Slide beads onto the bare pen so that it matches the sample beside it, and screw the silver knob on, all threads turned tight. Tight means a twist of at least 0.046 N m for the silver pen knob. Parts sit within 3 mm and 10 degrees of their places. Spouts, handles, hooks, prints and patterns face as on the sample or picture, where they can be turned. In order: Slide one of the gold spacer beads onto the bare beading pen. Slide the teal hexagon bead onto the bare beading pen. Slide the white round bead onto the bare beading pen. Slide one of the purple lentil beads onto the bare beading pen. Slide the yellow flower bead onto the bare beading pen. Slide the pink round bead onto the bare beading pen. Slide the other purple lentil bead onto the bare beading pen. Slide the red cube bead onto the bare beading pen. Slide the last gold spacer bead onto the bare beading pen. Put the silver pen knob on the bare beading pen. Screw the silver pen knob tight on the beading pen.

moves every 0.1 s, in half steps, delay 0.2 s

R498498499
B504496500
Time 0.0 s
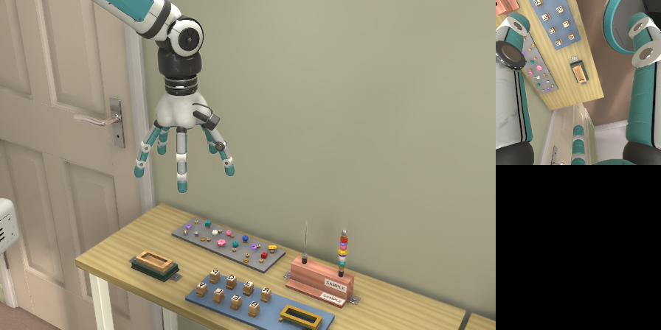C526 R472624499500600500404500528158t500410647i585472647m553573647r447573647l415472647e401506450

B512487500
B523476500
B532467500
B536463499
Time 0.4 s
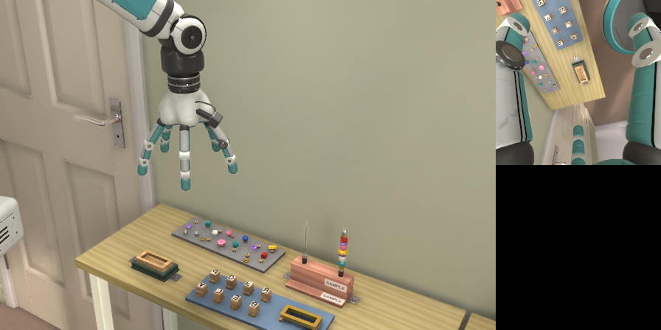C526 R475623500500600500404500528158t500410647i585472647m553573647r447573647l415472647e404506452

B533466499
B524475500
B512487500
hold
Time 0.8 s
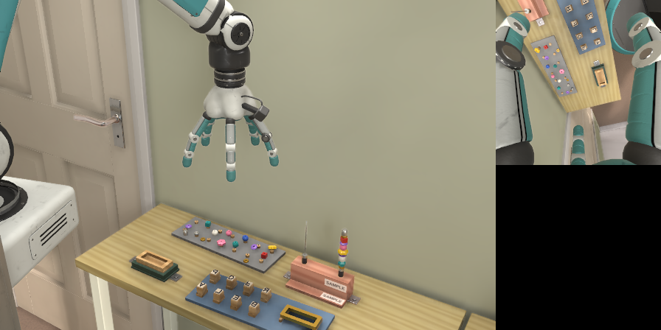C526 R495624511499600500404500528158t500410647i585472647m553573647r447573647l415472647e422506461

hold
hold
hold
hold
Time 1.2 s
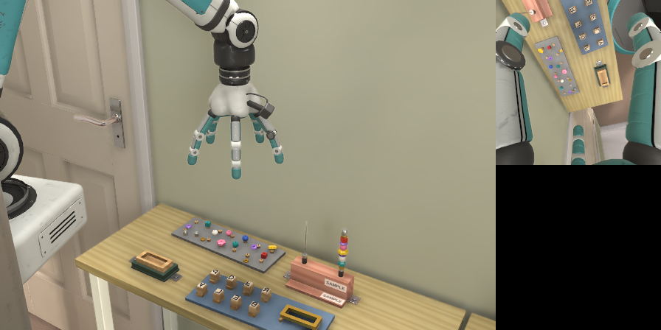C526 R496623511500600500404500528158t500410647i585472647m553573647r447573647l415472647e425505463

hold
R499498497
hold
hold
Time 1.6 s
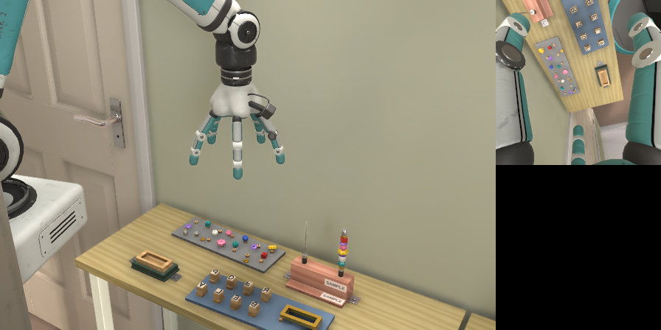C526 R497624512500600500404500528158t500410647i585472647m553573647r447573647l415472647e426506463

hold
Ri502499499l498499499
Ri510497495l490497495
Ri519494489l481494489
Ri518494489l482494489
Ri516495489l484495489
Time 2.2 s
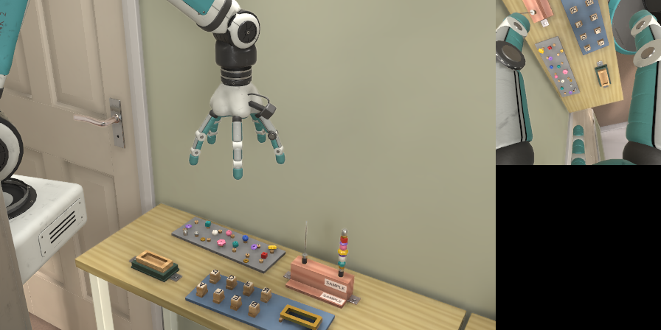C526 R497624512500600500404500528158t500410647i590471644m553573647r447573647l410471644e426506463

Ri512496490l488496490
hold
Ri505499496l495499496
hold
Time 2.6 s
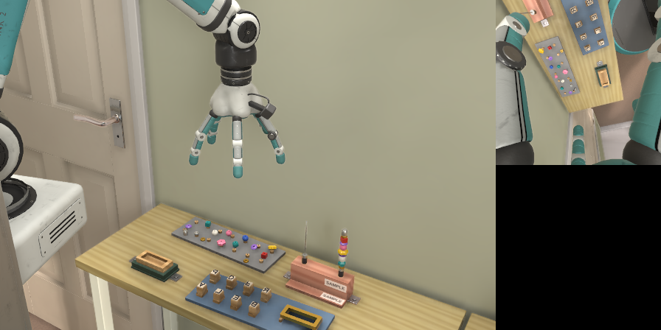C526 R497624512500600500404500528158t500410647i609464632m553573647r447573647l391464632e426506463

R500498500500502500500t500504500i501500500m498497500r502497500l499500500
R502498504500508500500t500507500m496494500r504494500
R506498506500512500500t500510500m494492500r506492500
R509498508500516500500t500511500m494491500r506491500
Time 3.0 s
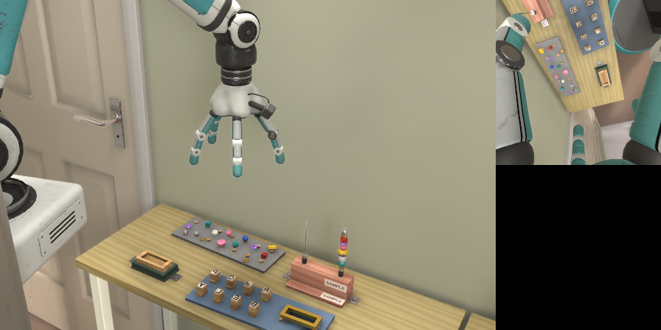C526 R497624512500600500404500529158t500412647i613464629m552571647r448571647l387464629e426506463

R509500511500520500500t500509500m494491500r506491500
R510500514500524500500t500507500m494491500r506491500
R512502515500526500500t500505500m493491500r507491500
R512504515501528498500t500505500m493491500r507491500
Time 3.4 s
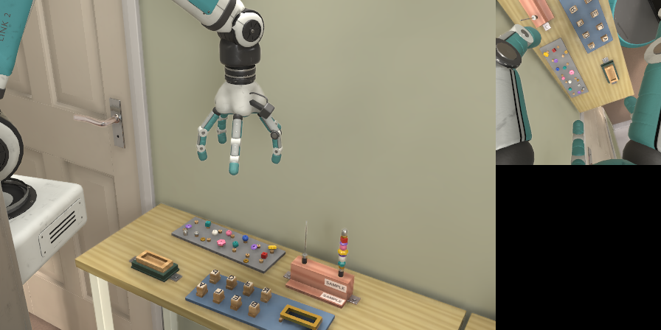C526 R499624514500600499409500542134t500425647i613464629m544560647r456560647l387464629e428507465

R515504517501528498500t500506500m493491500r507491500
R517506518500528500500t500507500m493491500r507491500
R516512520500528500500t500508500m493491500r507491500
R516514523500526500500t500508500m493491500r507491500
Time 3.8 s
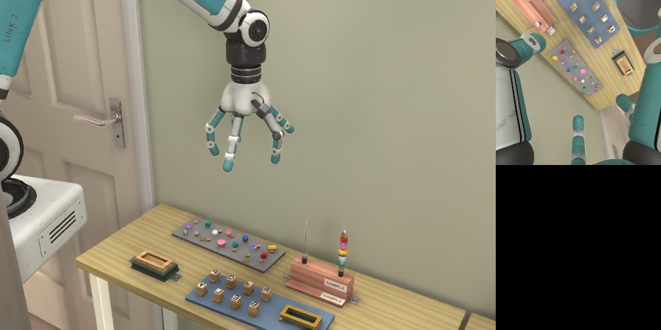C526 R502625518500600500420500560112t500432647i613464629m536550647r464550647l387464629e431508467

R516516523500524500500t500509500m493490500r507490500
R517518521501524498500t500509500m493490497r507490497
R516518520501526498500t500509500m493490493r507490493
R515518517502528501500t500509500m493490489r507490489
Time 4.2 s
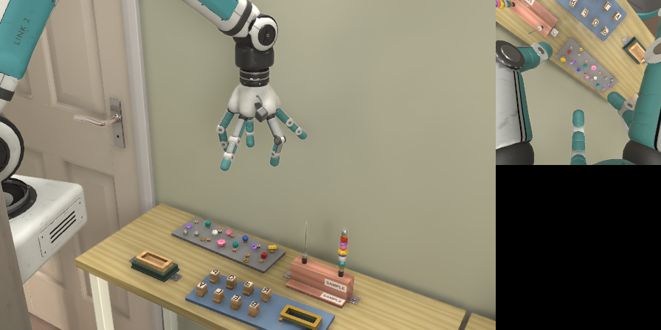C526 R506628523500600499433500574087t500442647i613464629m528539647r472539647l387464629e435512472

R512518515502528501500t500510499m494491488r506491488
R511516512501528498500t500511496m494492492r506492492
R509516511501528498500t500511492m494492496r506492496
R508514510500526500500t500511489m494491499r506491499
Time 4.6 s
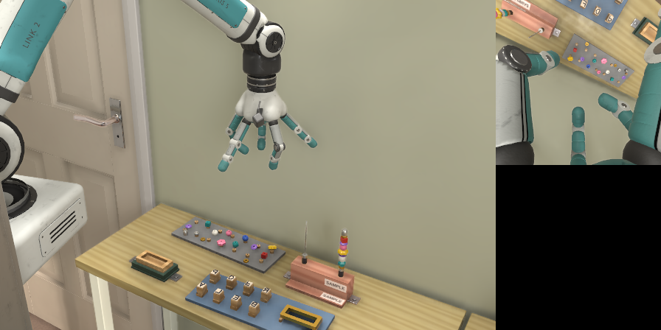C526 R509633528499600500450500587059t500453647i613464629m520527635r480527635l387464629e440516475

R506514509500524500500t500511489m497495499r503495499
R504512508500520500500t500511493m497495500r503496500
R506510506501516498500t500509497m498497500r502497500
R504508505501514498500t500507499
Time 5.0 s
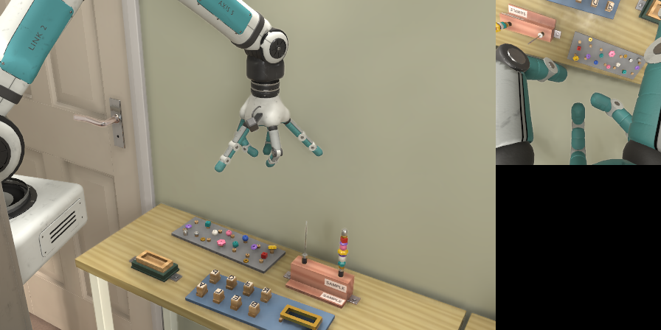C526 R511636530500600500468500595037t500468634i613464629m514519633r486519633l387464629e443518478

R502504501500508500500t500505500
Rt500505500
Rt500502499m498498499r502498499
Rt500505497i497501502m496496497r504496497l503501502
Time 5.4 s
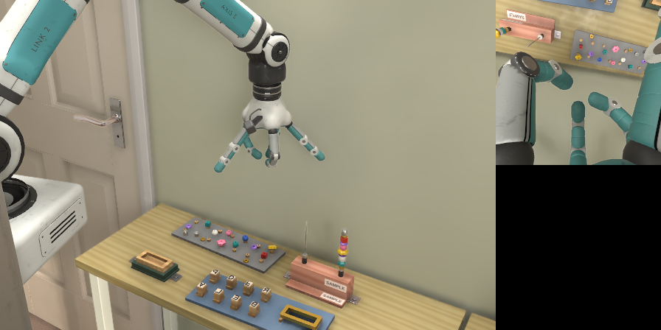C526 R512638531500600500475500597027t500476633i613464629m512516633r488516633l387464629e444520479

Rt500501500i500499500m499500500r501500500l500499500
Rt500501501i501499499m501501501r499501501l499499499
Ri502499498m502502501r498502501l498499498
R497496498
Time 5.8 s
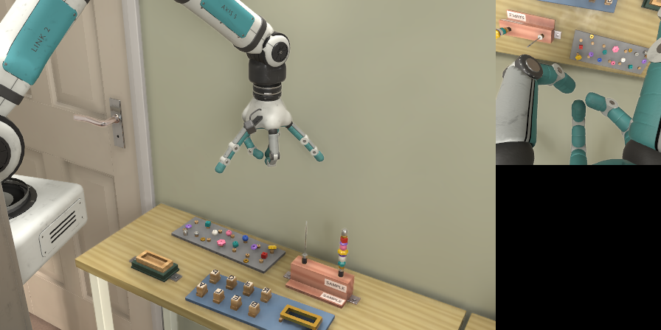C526 R512638531500600500475500597020t500480632i612464630m510514632r490514632l388464630e444520479

hold
hold
R495498497500502500500
R486494493500510500500t500501500
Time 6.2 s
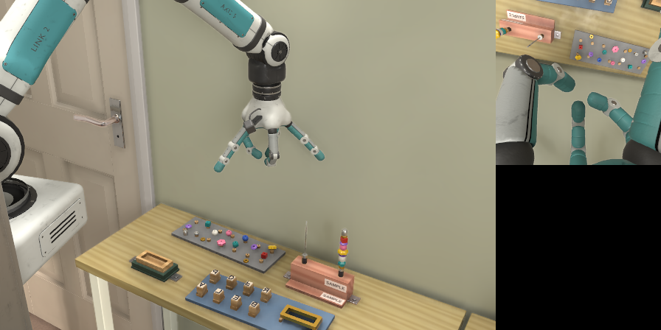C526 R512638531500600500475500597024t500480633i613463629m512516632r488516632l387463629e444520479

R474492488500522500500t500504497i498501502m498497498r502497498l502501502
R463494483501540498500t500502500i500501500m499499500r501499500l500501500
R451504480500558500500t500503499i499500501m499498499r501498499l501500501
R438514478500574500500t500506497i496501504m496495497r504495497l504501504
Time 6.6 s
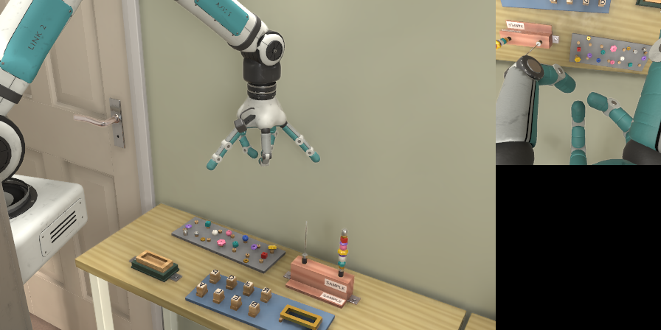C526 R508637529500600500487500599021t500482631i612463630m511515632r489515632l388463630e442518478

R429522480500586500500t500501500i501499499m499500500r501500500l499499499
R428528486500592500500t500498501m500501501r500501501
R431532493502594501500
R437538502502594501500t500498502
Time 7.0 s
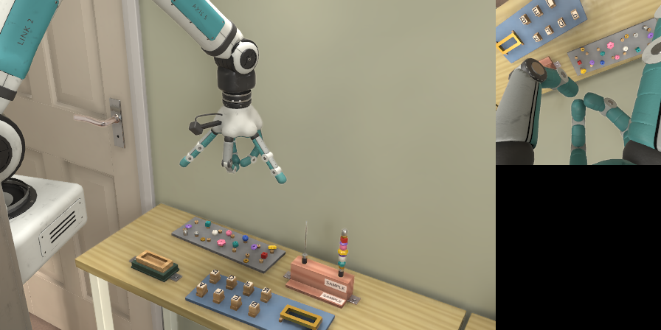C526 R495641525500600500543500590014t500485630i611464631m509512630r491512630l389464631e435513475

R444544513500592500500i503499497l497499497
R450550525500590500500
R457554536502590501500
R464558543502590501500
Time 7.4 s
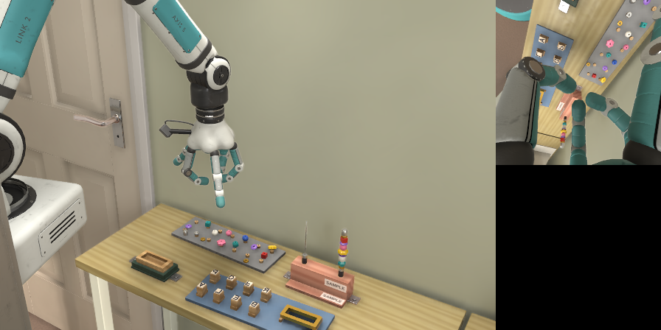C526 R482650527501600500591500541019t500482633i611464631m510514632r490514632l389464631e432513477

R475558548502590501500
R483558551502592501500
R489558550502594501500
R491558547500596500500
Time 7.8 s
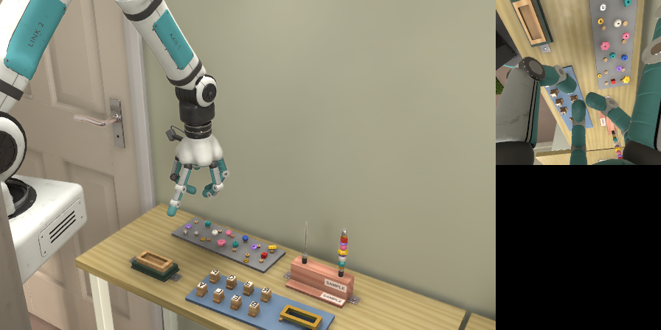C526 R475663537500600500597500475019t500482633i612463630m510514632r490514632l388463630e435519487

R494560546501598498500
R496566546503600499500
R497568541503594499500
R499570535500588500500
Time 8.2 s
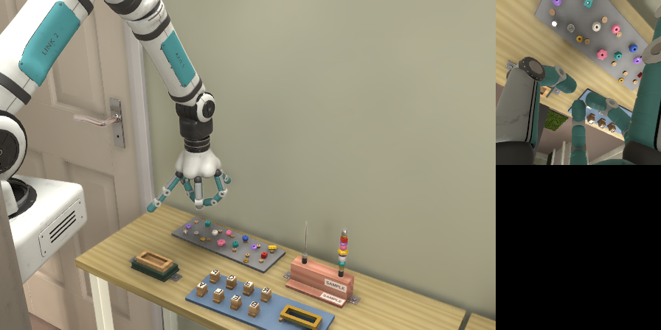C526 R473677548500600500556500417019t500482633i612463630m510514632r490514632l388463630e438529499

R500566526500576500500
R500558514503560499500
R498546506503542499500
R499538502501522498500
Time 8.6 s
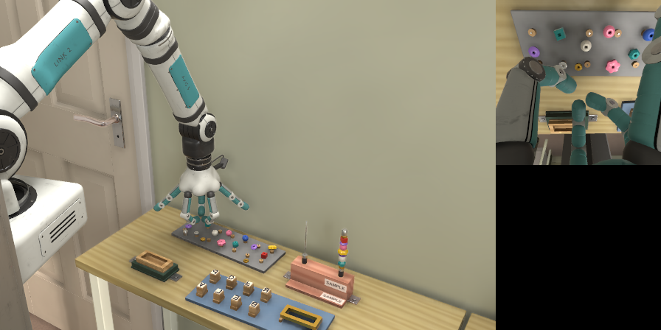C526 R473692556500600499498499400019t500482633i612463630m510514632r490514632l388463630e442543508

R500526500500508500500
hold
hold
hold
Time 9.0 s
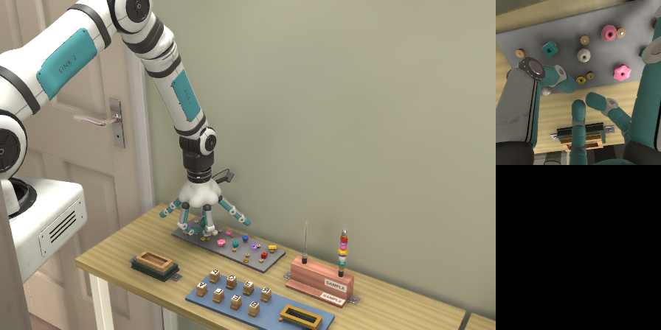C526 R473699557500600500482500402019t500482633i612463630m510514632r490514632l388463630e443550512

R499498497
hold
R499500497
R501506496
R503514492501500498500
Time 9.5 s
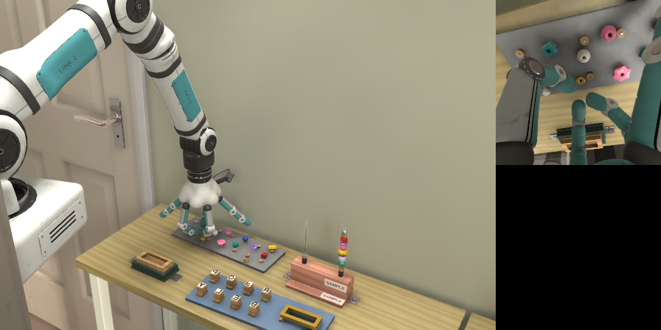C526 R473699556500600500483500402019t500482633i612463630m510514632r490514632l388463630e443550512

R502520494
R499522494
R499520497
R501516498
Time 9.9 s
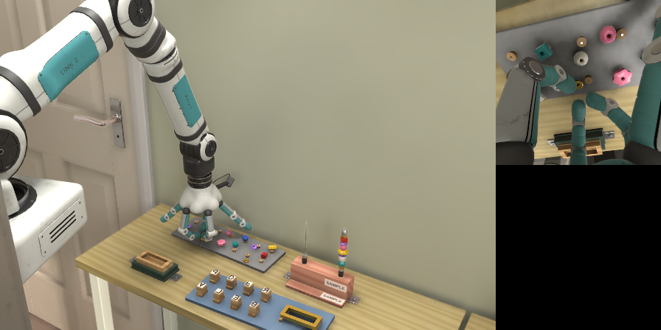C526 R473703555500600500483500402019t500482633i612463630m510514632r490514632l388463630e444552512

R501512498
R500506500
R498502499
hold
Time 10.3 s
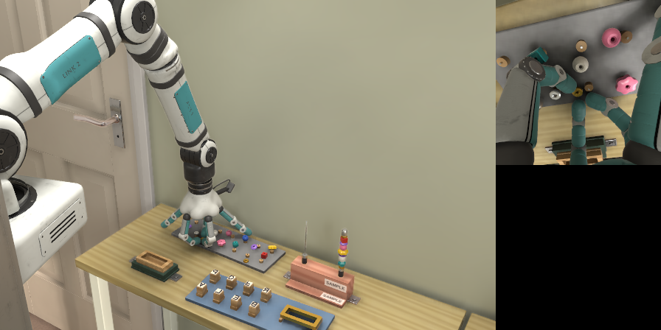C526 R473706555500600500483500402019t500482633i612463630m510514632r490514632l388463630e445555513

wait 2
Rt500502500i501500499m500499501r500499501l499500499
Rt500505500m498496501r502496501
hold
Rt500505500m497496500r503496500
